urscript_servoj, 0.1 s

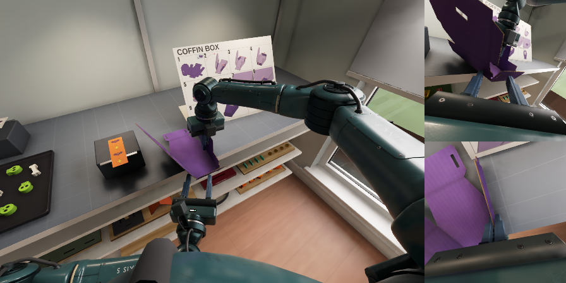R joints 83 20 -94 66 89 -80 -144, 563 -111 854, -1 5 -100, 17 -98 -5, 1. L joints 39 17 -98 104 -56 -76 -82, 424 -61 861, 95 -32 0, -32 -95 2, 50. Torso joints 374. Base. Head -14 43. Camera 109 -20 1307, 71 -18 -68, -25 -97 0
servoj([1.4409, 0.3564, -1.6409, 1.1451, 1.5480, -1.3914, -2.5190]) # right
rq_move(253) # right
servoj([0.6738, 0.2983, -1.7042, 1.8199, -0.9691, -1.3230, -1.4287]) # left
rq_move(139) # left
set_torso([0.374])
set_base([0.000, 0.000, 0.0000])
set_head([-0.2489, 0.7529])

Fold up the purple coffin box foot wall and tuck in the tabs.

servoj([1.4379, 0.3523, -1.6425, 1.1386, 1.5472, -1.3903, -2.5205]) # right
rq_move(255) # right
servoj([0.6718, 0.2874, -1.7017, 1.8137, -0.9669, -1.3252, -1.4346]) # left
set_base([0.000, 0.000, -0.0001])
set_head([-0.2477, 0.7513])
